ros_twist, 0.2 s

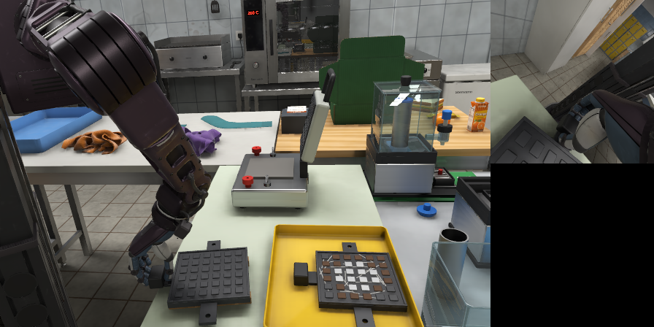R 128 -335 890, 9 -4 -99, -88 46 -10, 26, tips 13 20 104, 17 59 105, 3 59 105, -11 59 102, -23 61 92. Base. Camera 35 -906 1335, 42 82 -39, 88 -48 -7

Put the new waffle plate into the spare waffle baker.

twist: {linear: {x: -0.002, y: -0.001, z: -0.001}, angular: {x: -0.03, y: -0.05, z: 0.00}}
gripper: {position: 0.021}
thumb: {thumb_x: 0.000, thumb_y: 0.011, thumb_z: 0.000}
index: {index_x: 0.000, index_y: 0.000, index_z: 0.000}
middle: {middle_x: 0.000, middle_y: 0.000, middle_z: 0.000}
ring: {ring_x: 0.000, ring_y: -0.017, ring_z: 0.000}
little: {little_x: -0.002, little_y: -0.017, little_z: 0.000}
cmd_vel: {linear: {x: 0.000, y: 0.000}, angular: {z: 0.00}}
